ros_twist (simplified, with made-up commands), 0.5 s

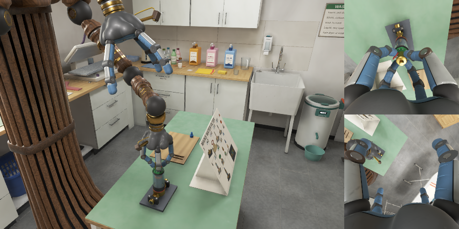R 713 -292 647, 34 -3 -94, -16 -99 -3, 195, tips 0 -110 179, 109 0 179, 0 109 179, -109 0 179. L 682 -110 192, 0 1 -100, -89 -46 0, 24, tips 0 21 178, 29 -1 179, -1 -22 178, -22 0 179. Base. Camera 1048 -891 847, -32 84 -43, 94 35 0

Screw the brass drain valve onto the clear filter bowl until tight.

right_twist: {linear: {x: 0.001, y: 0.000, z: 0.000}, angular: {x: 0.00, y: 0.00, z: 0.00}}
right_gripper: {position: 0.195}
right_thumb: {thumb_x: 0.000, thumb_y: 0.000, thumb_z: 0.000}
right_index: {index_x: 0.000, index_y: 0.000, index_z: 0.000}
right_middle: {middle_x: 0.000, middle_y: 0.000, middle_z: 0.000}
right_ring: {ring_x: 0.000, ring_y: 0.000, ring_z: 0.000}
left_twist: {linear: {x: -0.002, y: 0.000, z: 0.000}, angular: {x: -0.01, y: 0.00, z: -1.88}}
left_gripper: {position: 0.009}
left_thumb: {thumb_x: 0.000, thumb_y: -0.007, thumb_z: -0.006}
left_index: {index_x: -0.007, index_y: 0.002, index_z: -0.006}
left_middle: {middle_x: 0.000, middle_y: 0.007, middle_z: -0.010}
left_ring: {ring_x: 0.007, ring_y: 0.000, ring_z: -0.010}
cmd_vel: {linear: {x: 0.000, y: 0.000}, angular: {z: 0.000}}
